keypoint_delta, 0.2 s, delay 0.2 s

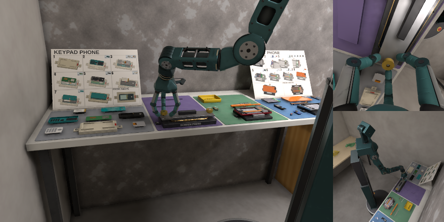R 3 343 871, -1 100 0, 13 0 -99, 43, tips 0 -29 153, 26 15 153, -26 15 152. Base. Camera 1198, 1 36 93, 100 -3 0

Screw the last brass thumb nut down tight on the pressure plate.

R530499470482499499520499500t500499500i500500500m499501500 B500500500
